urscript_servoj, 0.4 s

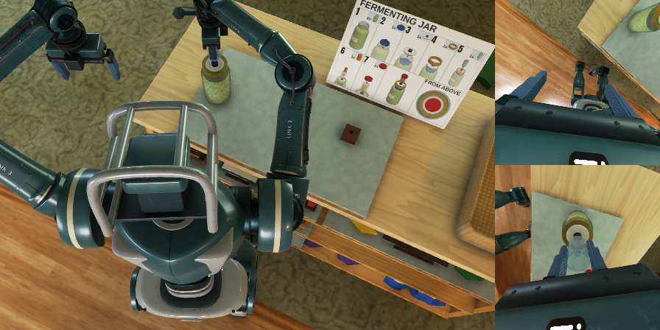R joints 112 9 -105 59 -65 91 134, 554 -44 254, 1 1 -100, 100 6 1, 35. L joints -21 137 56 100 138 -102 47, 352 223 418, 0 0 -100, 0 -100 0, 110. Torso joints 377. Base. Camera -239 -152 1292, 39 0 -92, 2 -100 0
servoj([1.9597, 0.1507, -1.8371, 1.0320, -1.1366, 1.5887, 2.3428]) # right
rq_move(173) # right
servoj([-0.3641, 2.3942, 0.9791, 1.7503, 2.4156, -1.7724, 0.8282]) # left
rq_move(0) # left
set_torso([0.377])
set_base([0.000, 0.000, 0.0000])

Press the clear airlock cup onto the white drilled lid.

servoj([1.9499, 0.1529, -1.8413, 1.0375, -1.1422, 1.5771, 2.3441]) # right
rq_move(197) # right
set_base([0.000, 0.000, -0.0002])
